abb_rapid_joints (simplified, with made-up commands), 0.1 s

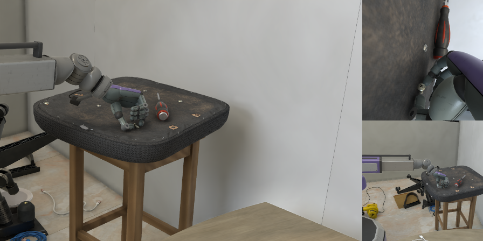R joints -68 84 210 -50 -52 9, 475 679 202, 63 -31 -71, 44 90 0, 6, tips 18 30 104, 18 65 105, 7 36 87, -9 31 78, -18 32 70. Torso joints 431. Camera 964 -712 783, -24 90 -35, 96 28 7
MoveAbsJ [-67.8,83.8,209.5,-50.3,-51.7,9.1], v10, fine, tool0;
g_MoveTo 5.9;
Set_thumb [17.9,29.7,104.2];
Set_index [18.0,65.0,104.9];
Set_middle [6.7,36.2,86.7];
Set_ring [-8.9,31.0,78.0];
Set_little [-18.3,32.2,69.9];
Set_torso [431.0];

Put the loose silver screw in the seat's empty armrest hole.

MoveAbsJ [-67.8,83.7,209.9,-50.2,-51.6,9.1], v20, fine, tool0;
g_MoveTo 4.1;
Set_thumb [17.8,31.7,104.2];
Set_index [18.0,62.9,104.9];
Set_middle [6.6,36.4,86.9];
Set_ring [-8.8,31.3,76.6];
Set_little [-17.8,32.3,70.5];
